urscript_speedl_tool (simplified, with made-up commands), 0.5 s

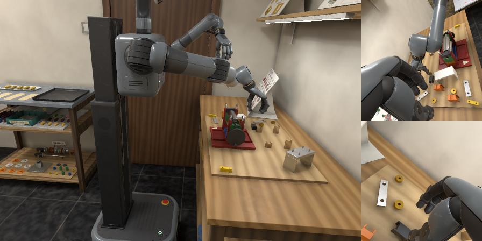R 432 409 1238, -1 100 0, 100 1 -4, 42, tips 17 18 124, 26 76 125, 6 77 124, -15 77 121. L 251 165 1464, 1 100 0, -45 0 89, 31, tips 17 -23 124, 26 -70 124, 6 -71 125, -15 -70 121. Base. Camera 1283, 2 37 93, 100 -4 0

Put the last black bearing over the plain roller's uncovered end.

right: speedl(in_tool([0.001, 0.002, 0.098, -0.01, 0.00, 0.00]), a=5)
right: rq_move(142)
right: set_thumb([0.000, 0.000, 0.000])
right: set_index([0.000, 0.000, 0.000])
right: set_middle([0.000, 0.000, 0.000])
right: set_ring([0.000, 0.000, 0.000])
left: speedl(in_tool([0.000, 0.000, 0.000, 0.00, 0.00, 0.00]), a=5)
left: rq_move(173)
left: set_thumb([0.000, 0.000, 0.000])
left: set_index([0.000, 0.000, 0.000])
left: set_middle([0.000, 0.000, 0.000])
left: set_ring([0.000, 0.000, 0.000])
set_base([0.000, 0.000, 0.000])
